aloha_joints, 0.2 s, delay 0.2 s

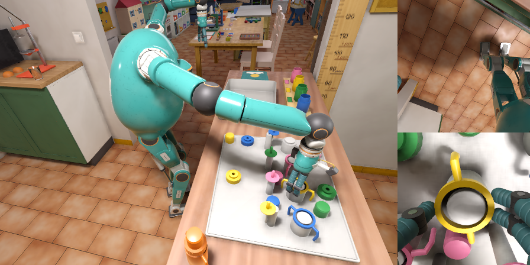R joints 56 86 -60 51 -78 78 -57, 421 -676 889, 1 0 -100, -83 -56 0, 55, tips 0 -37 145, 12 35 147, -12 36 147. L joints 95 101 -63 125 -65 96 -41, 329 331 1099, 0 -1 -100, 0 -100 1, 126, tips 0 75 145, 12 -74 147, -12 -74 147. Torso joints 475. Base. Camera 44 -1068 1475, 12 79 -61, 98 -20 -6
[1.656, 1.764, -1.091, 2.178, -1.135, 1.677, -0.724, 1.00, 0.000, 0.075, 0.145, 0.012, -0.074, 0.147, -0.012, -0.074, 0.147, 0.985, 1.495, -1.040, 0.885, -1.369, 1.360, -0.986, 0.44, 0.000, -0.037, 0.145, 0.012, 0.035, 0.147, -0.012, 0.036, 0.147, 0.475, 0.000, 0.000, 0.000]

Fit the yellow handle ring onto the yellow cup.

[1.656, 1.765, -1.091, 2.179, -1.135, 1.676, -0.725, 1.00, 0.000, 0.075, 0.145, 0.012, -0.074, 0.147, -0.012, -0.074, 0.147, 1.009, 1.519, -1.034, 0.901, -1.373, 1.394, -0.979, 0.29, 0.000, -0.021, 0.142, 0.012, 0.023, 0.144, -0.012, 0.023, 0.144, 0.475, 0.000, 0.000, 0.000]
